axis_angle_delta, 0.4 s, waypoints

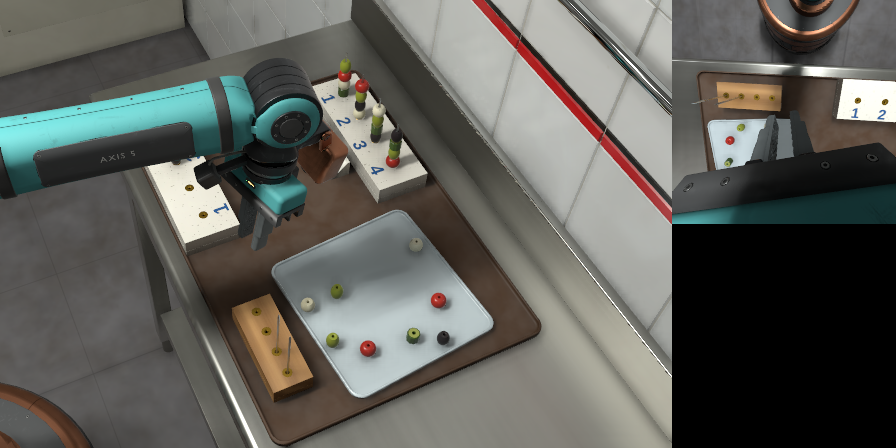R 547 -240 175, -21 1 -98, 0 100 1, 17. Camera 109 -810 1132, 44 42 -79, 74 -67 5

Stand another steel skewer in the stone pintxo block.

position: -4.0 -9.9 -1.1; rotation: -0.89 0.36 0.28 0.4
